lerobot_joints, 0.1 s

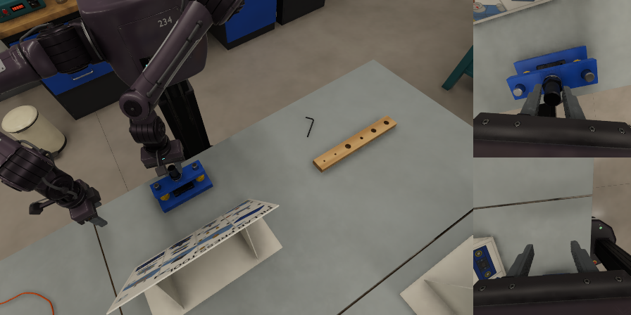R joints 113 83 -126 120 -77 -4 31, 359 -368 122, 0 0 -100, -100 -8 0, 60. L joints 122 -17 -121 100 -45 23 -165, 340 -117 146, 0 0 -100, -23 -97 0, 33. Torso joints 821. Base. Camera 817 -53 856, -51 16 -85, 43 90 -9
{"right_j1.pos": 113.1, "right_j2.pos": 82.7, "right_j3.pos": -126.0, "right_j4.pos": 120.1, "right_j5.pos": -77.2, "right_j6.pos": -4.1, "right_j7.pos": 31.2, "right_grip.pos": 54, "left_j1.pos": 122.3, "left_j2.pos": -16.8, "left_j3.pos": -121.3, "left_j4.pos": 100.4, "left_j5.pos": -44.7, "left_j6.pos": 23.2, "left_j7.pos": -165.5, "left_grip.pos": 30, "t1.pos": 821.0, "forward.pos": 0.0, "left.pos": 0.0, "turn_left.pos": 0.0}

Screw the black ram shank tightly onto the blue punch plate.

{"right_j1.pos": 113.1, "right_j2.pos": 82.6, "right_j3.pos": -126.0, "right_j4.pos": 120.0, "right_j5.pos": -77.1, "right_j6.pos": -4.1, "right_j7.pos": 31.3, "right_grip.pos": 54, "left_j1.pos": 117.9, "left_j2.pos": -14.8, "left_j3.pos": -118.2, "left_j4.pos": 99.3, "left_j5.pos": -51.0, "left_j6.pos": 21.1, "left_j7.pos": -142.5, "left_grip.pos": 30, "t1.pos": 820.9, "forward.pos": 0.0, "left.pos": -0.1, "turn_left.pos": 0.0}
